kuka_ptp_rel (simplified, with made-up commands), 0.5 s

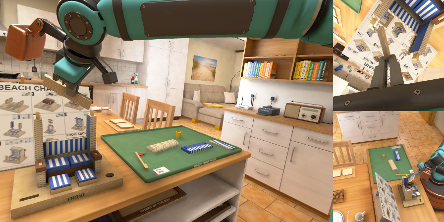R joints -68 -6 101 -38 55 7, 404 564 1080, 66 30 -69, -75 35 -56, 7. Base. Camera -127 427 1136, 95 -24 -18, -22 -97 9

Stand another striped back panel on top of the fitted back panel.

PTP_REL {A1 2.56, A2 3.41, A3 -6.51, A4 9.61, A5 6.22, A6 37.77}
GRIP(0.0)
